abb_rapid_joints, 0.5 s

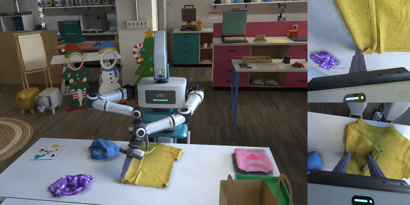R joints 97 38 -106 131 -94 73 95, 310 -108 778, 0 7 -100, 4 100 7, 59. L joints 83 -9 -91 47 -108 56 53, 639 -148 795, 42 -32 -85, 19 95 -26, 0. Torso joints 254. Base. Camera 1919 276 1725, -92 -17 -35, -16 99 -4
T_ROB_R: MoveAbsJ [96.9,38.3,-106.4,131.2,-94.0,73.5,95.0], vmax, fine, tool0;
T_ROB_R: g_MoveTo 59.4;
T_ROB_L: MoveAbsJ [82.8,-9.2,-90.6,47.0,-107.5,56.0,53.3], vmax, fine, tool0;
T_ROB_L: g_MoveTo 0.0;
Set_torso [254.0];
Set_base [0.0,0.0,0.0];

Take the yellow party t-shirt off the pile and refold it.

T_ROB_R: MoveAbsJ [96.1,33.7,-105.3,129.5,-94.1,73.7,97.9], vmax, fine, tool0;
T_ROB_R: g_MoveTo 105.9;
T_ROB_L: MoveAbsJ [85.3,-10.4,-94.0,46.3,-109.4,63.6,57.3], vmax, fine, tool0;
Set_base [0.0,-0.1,0.0];
